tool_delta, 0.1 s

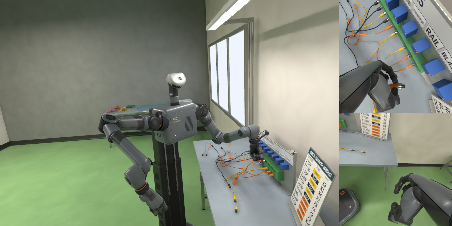R -120 655 883, -9 91 40, 81 31 -50, 12, tips 18 26 107, 26 66 109, 6 44 75, -13 40 67. L 554 669 1287, 17 70 -70, 7 -71 -70, 0, tips 15 -33 107, 25 -55 109, 6 -44 64, -13 -42 57. Base. Camera 849, -2 22 98, 100 9 0

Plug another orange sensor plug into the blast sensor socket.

R500500500500500500501t500500500i500500500m500500499r500500501 L516498507499517481500t504487495i499512493m500500500r500500500 B500500500
